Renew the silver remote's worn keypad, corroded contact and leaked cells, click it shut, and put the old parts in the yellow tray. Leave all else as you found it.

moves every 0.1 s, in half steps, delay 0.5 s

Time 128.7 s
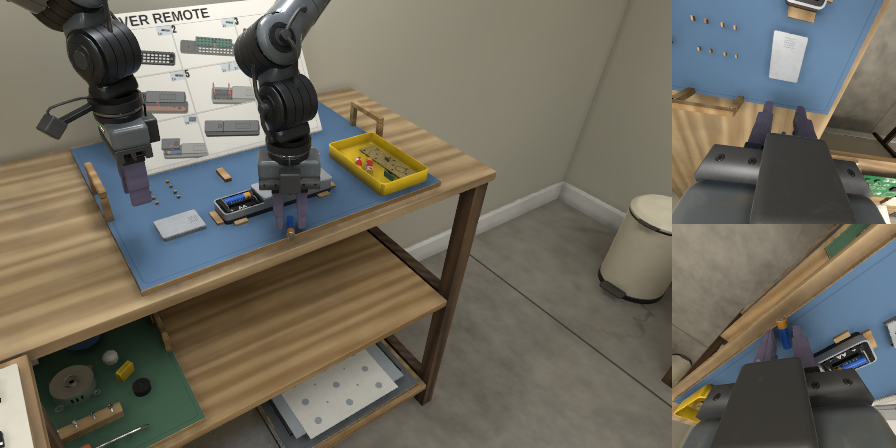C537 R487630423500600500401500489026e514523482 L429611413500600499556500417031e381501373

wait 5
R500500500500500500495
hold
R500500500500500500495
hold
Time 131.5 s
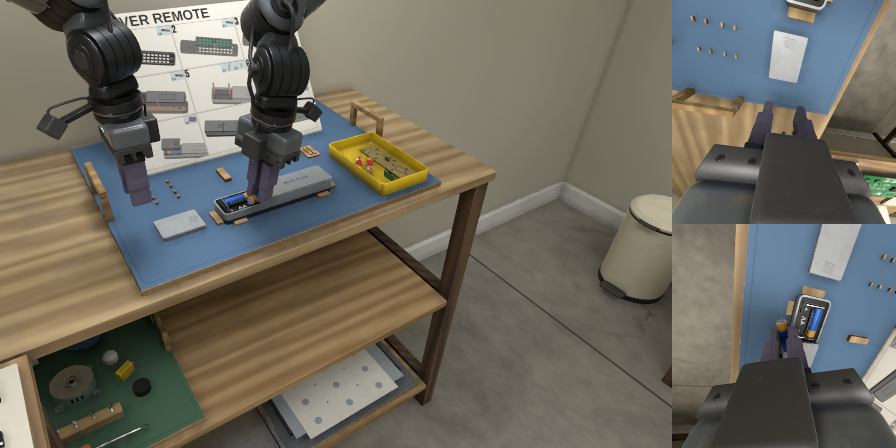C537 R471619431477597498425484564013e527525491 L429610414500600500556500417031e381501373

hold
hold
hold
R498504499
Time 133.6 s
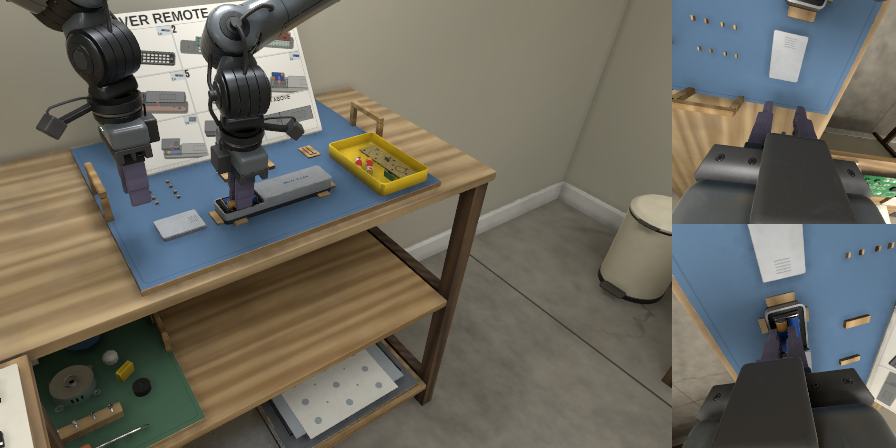C537 R464626434489598516445481581013e519533476 L429611414500600499556500417031e381501373

hold
hold
R501500498
R503482499
R508462503
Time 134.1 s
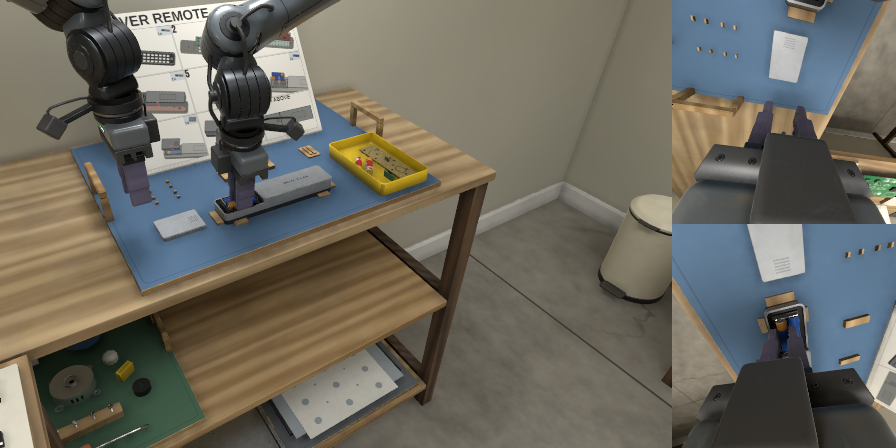C537 R464625434489598516445480581020e519533476 L429611414500600500556500417031e381501373

R530460523497500498500e520486535
R557470541493500496500e528466562
R573478552493500496500e531446579
R578482555492500494500e549452577
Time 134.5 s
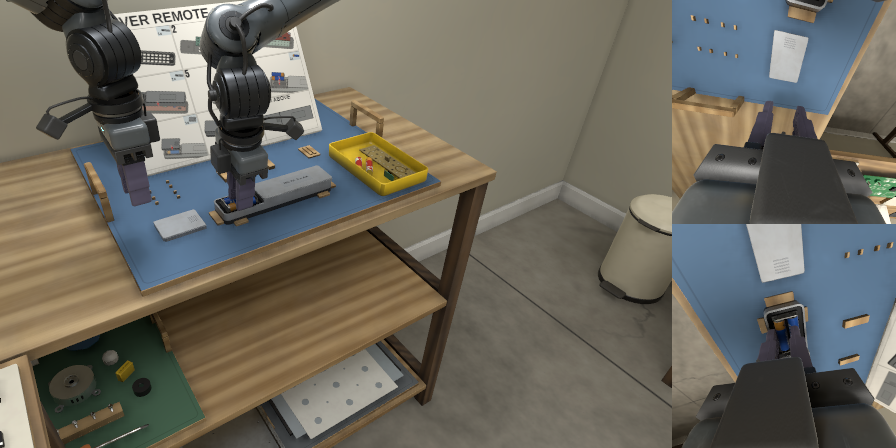C537 R464624434489598516445481581020e519533476 L429611413500600499556500417031e381501373

R581484555490500493500e572468568
R583484556490500493500e583472559 L503502502500500500516
R581484555492500494500 L515512513
R580484557492500494500 L529526525500500500540
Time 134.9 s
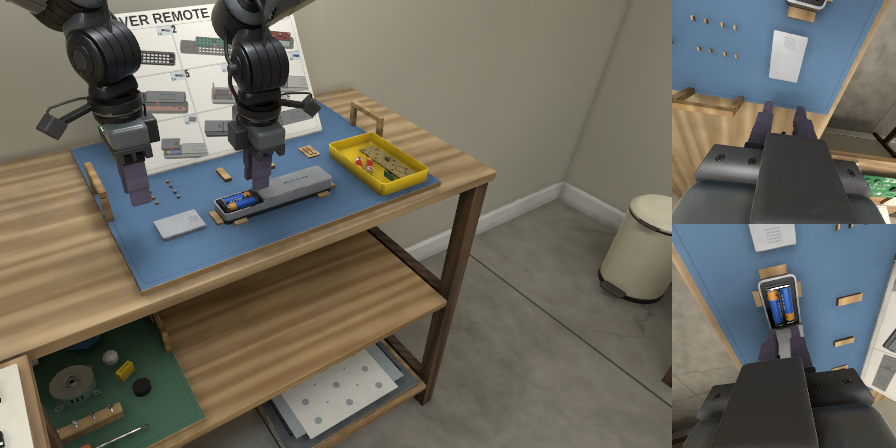C537 R475617441491599513445485582020e524526488 L429611414500600500556500417031e381501373

R580486554493500493500 L543540536501500498540
R570486550494500494500 L548546540500500500540
R550494536495500497500 L534544528
R533500522497500498500 L515536513e516520523
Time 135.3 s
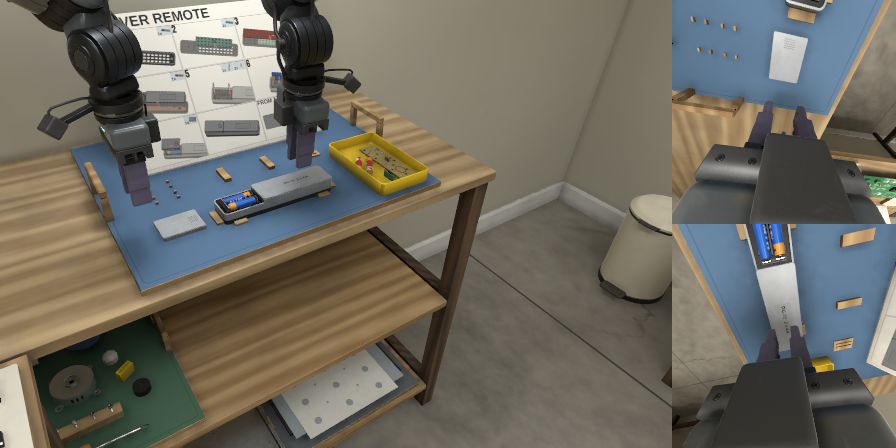C537 R493613454495600506444493583020e542519502 L430612415500600500556500417031e381502374

R513502506 L500520500
R502502501
hold
hold
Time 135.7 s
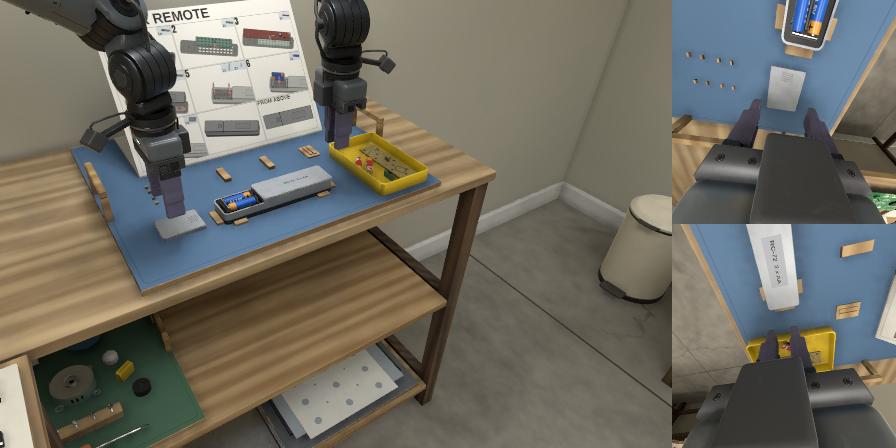C537 R508610464499600501444499583020e561513508 L440621422500600500556500417074e387511386

hold
hold
L500516500
L502532501
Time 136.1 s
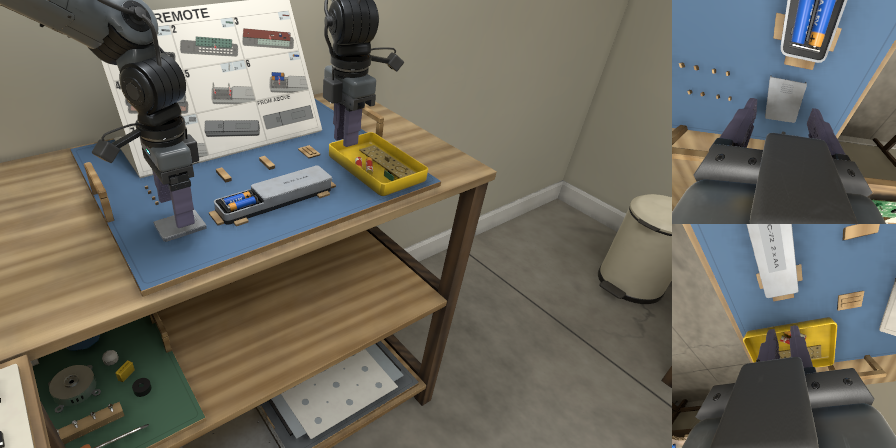C537 R510611465500600500444500583020e563512509 L440624422500600500556500417074e388512387

L504536501
L502530501
L500516500
hold
L500500500
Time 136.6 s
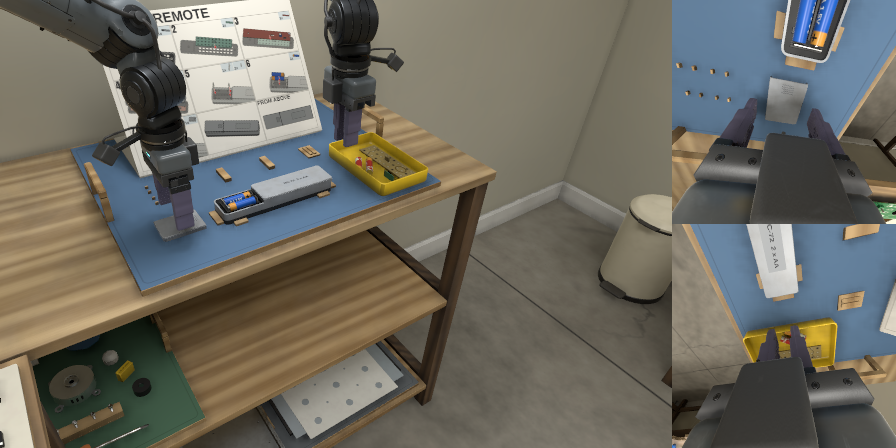C537 R510611465500600500444500583020e563512509 L440627422500600499556500417074e389514387

L499500502502500501460
L499500502500500500460
L500500500501500498460
hold
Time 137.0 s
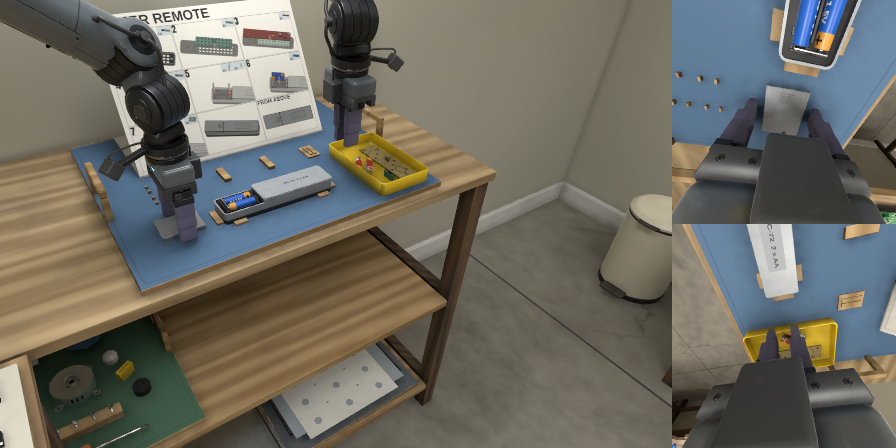C537 R510611465500600500444500583020e563512509 L440631422500600499556500417074e391516387

L499500497500500500460
L500500500500500500460
L500500500500500500490
L500500500500500500490
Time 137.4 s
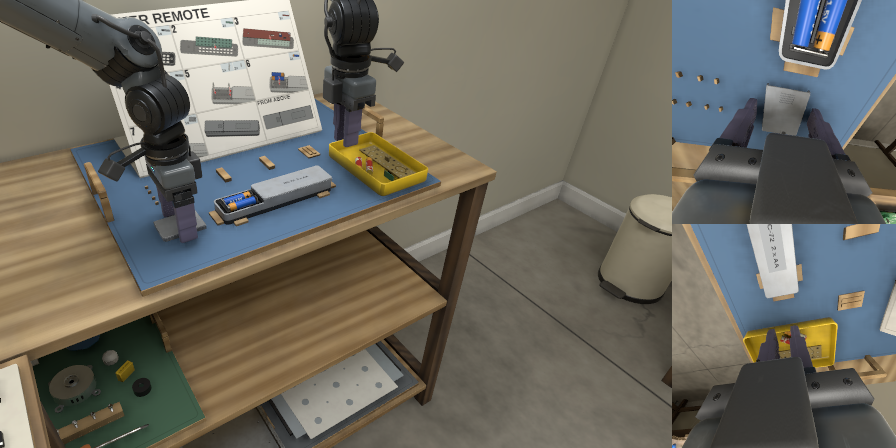C537 R510611465500600500444500583020e563512509 L440631423500600500556500417068e391516387

L500500500500500500490
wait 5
L500478500
L502458501
L510454507e492478512
L525460512
L553476529
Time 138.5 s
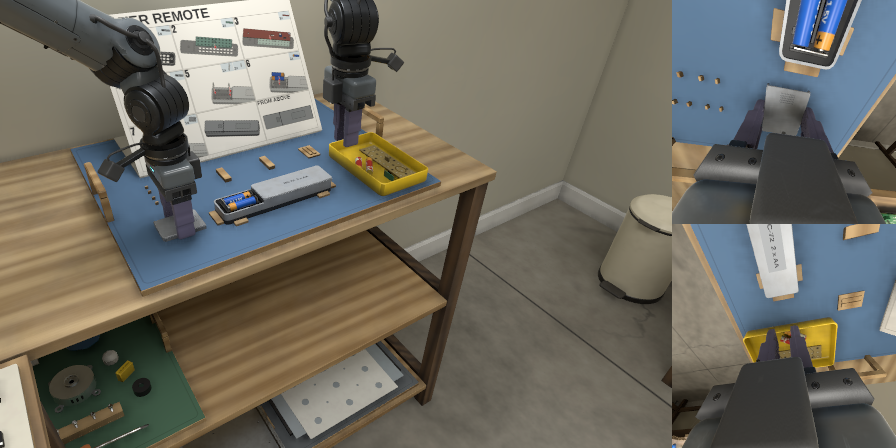C537 R510611465500600500444500583020e563512509 L440631423500600500556500417053e390516387

L574492540
L582498546
L575500543
L551506528e539516546
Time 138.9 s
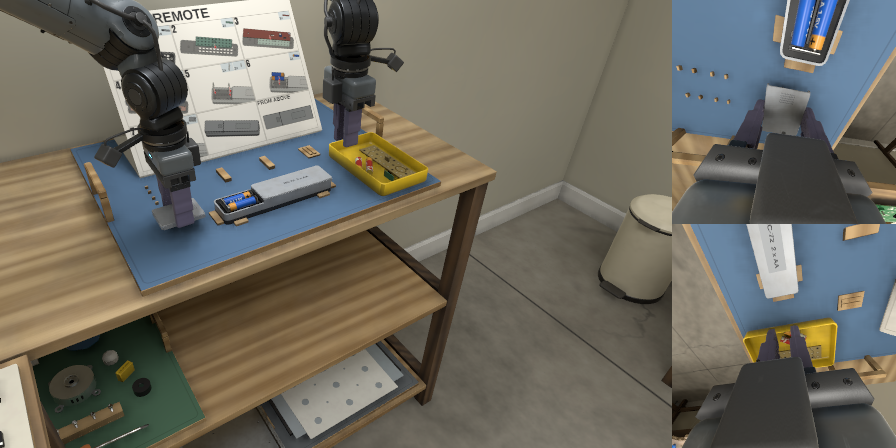C537 R510611465500600500444500583020e563512509 L441623423500600501556500417053e389512388

L527514513
hold
L500504500
hold
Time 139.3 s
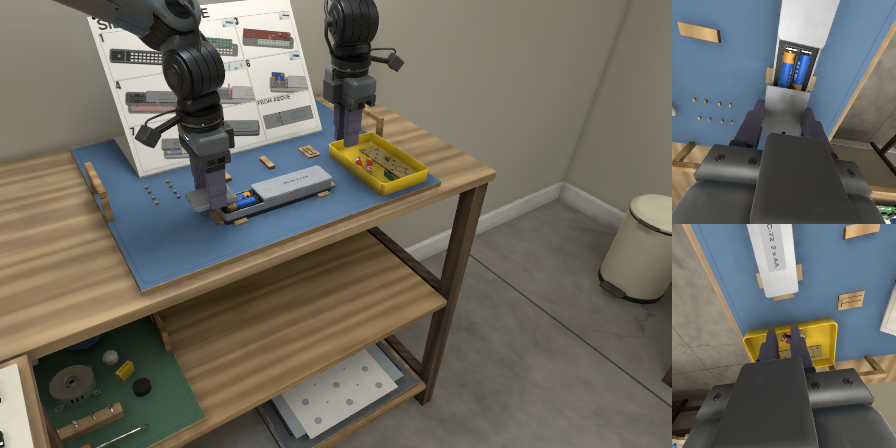C537 R510611465500600500444500583020e563512509 L457621432500600500556500417053e399518402

hold
hold
L502504501500502500500
L502508501
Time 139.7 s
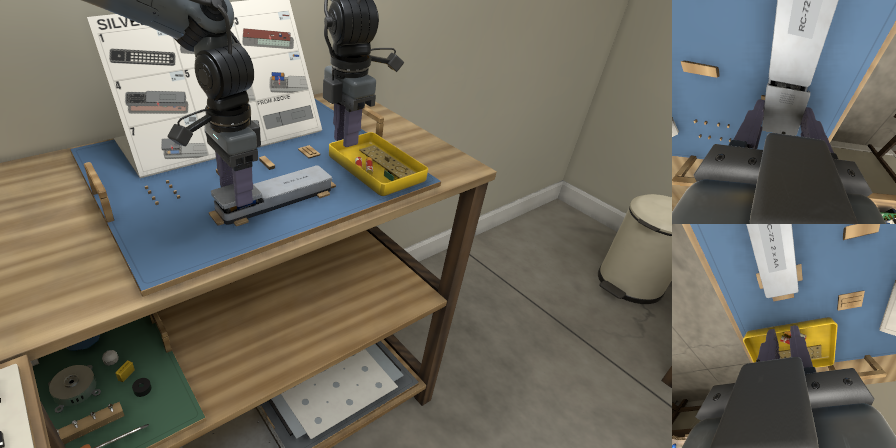C537 R510611465500600500444500583020e563512509 L463623435500600500556500417053e402520405

L502508501
L500508500
L500506500
L502506501
L502506501
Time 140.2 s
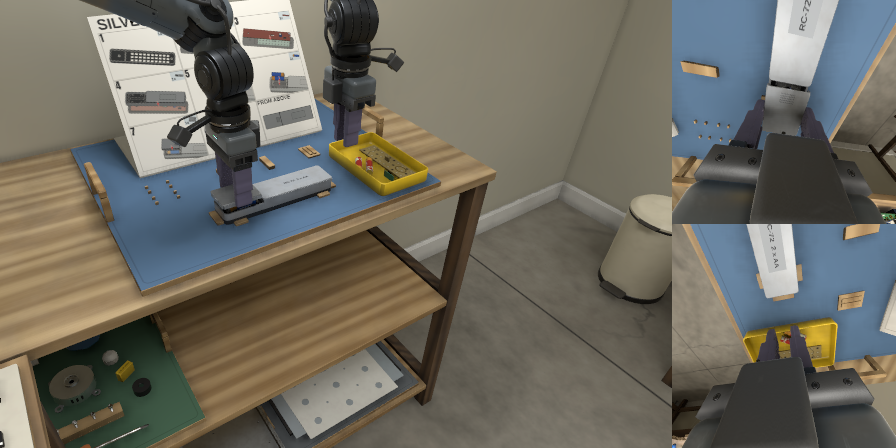C537 R510611465500600500444500583020e563512509 L463623435500600500555500417053e403520405

L500508500
L500510500
L500514500
L500518500
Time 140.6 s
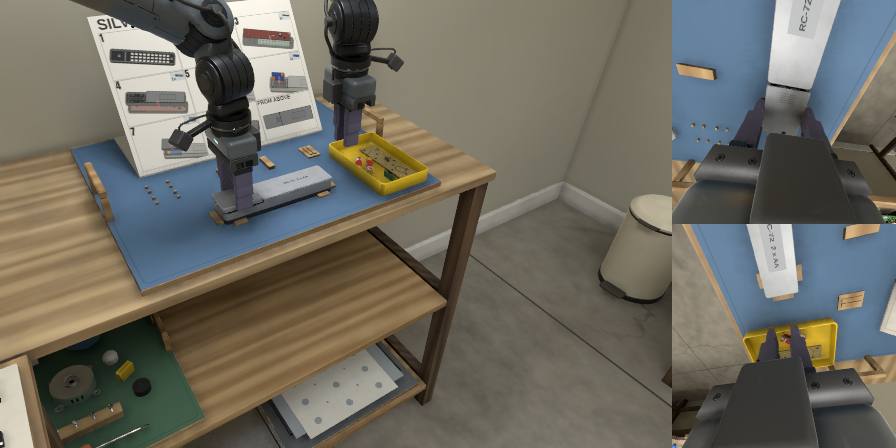C537 R510611465500600500444500583020e563512509 L463625435500600500555500417053e403521405

L500520500
L501522498
hold
hold
